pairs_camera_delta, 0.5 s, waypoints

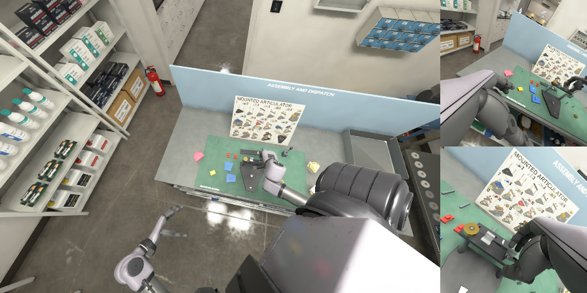R 242 86 852, 2 40 92, 16 -91 39, 35, tips 15 22 125, 23 71 126, 5 72 126, -11 41 64, -27 38 59. L -165 325 641, 82 8 57, 32 76 -57, 96, tips 15 12 123, 26 -105 124, 5 -106 125, -16 -106 122, -40 -102 103. Base. Head -48 66. Camera 962, 0 -41 -91

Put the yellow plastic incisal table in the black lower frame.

R: position x=-8 y=-6 z=-13 rotation rx=+0.0 ry=-1.1 rz=-2.4 grip=+10 thumb thumb_x=+0 thumb_y=-7 thumb_z=+0 index index_x=+1 index_y=+6 index_z=-1 middle middle_x=+0 middle_y=+7 middle_z=+0 ring ring_x=+0 ring_y=+0 ring_z=+1 little little_x=+0 little_y=+0 little_z=+0 | L: position x=+0 y=+1 z=+0 rotation rx=+0.0 ry=-0.2 rz=-0.4 index index_x=+0 index_y=+0 index_z=+0 middle middle_x=+0 middle_y=+0 middle_z=+0 | base forward=+0 left=+0 turn_left=+0.0
